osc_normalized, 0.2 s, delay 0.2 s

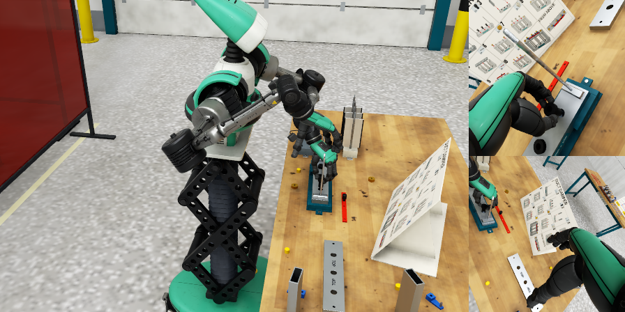R 313 -429 382, -2 0 -100, 82 57 -2, 96, tips 15 -12 123, 21 106 124, 4 106 125, -13 107 122, -28 104 102. L 353 -87 88, -1 0 -100, -87 49 1, 18, tips 15 -28 124, 23 -62 125, 6 -61 125, -10 -43 56, -22 -42 51. Base. Camera 310 -1621 1012, -16 86 -49, 98 18 0

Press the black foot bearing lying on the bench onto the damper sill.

[0.000, 0.000, 0.000, 0.000, 0.000, 0.000, -1.00, 0.000, 0.000, 0.000, 0.000, 0.000, 0.000, 0.000, 0.000, 0.000, 0.000, 0.000, 0.000, 0.000, 0.000, 0.000, 0.002, -0.002, -0.023, 0.000, 0.000, 0.000, 0.92, 0.000, 0.000, 0.000, 0.000, 0.000, 0.000, 0.000, 0.000, 0.000, 0.000, 0.000, 0.000, 0.000, 0.000, 0.000, 0.000, 0.000, 0.000]
